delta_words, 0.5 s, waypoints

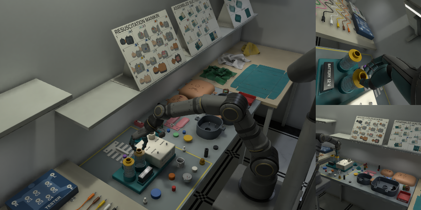R -90 867 961, -3 100 -1, -100 -3 -7, 22, tips 13 22 104, 20 57 105, 5 57 105. Base. Camera 1018, 0 55 84, 100 0 0

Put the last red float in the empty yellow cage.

R right 4 up 12 near 3 ccw 2 open 7t500497500i500503500m501504500 B500500500
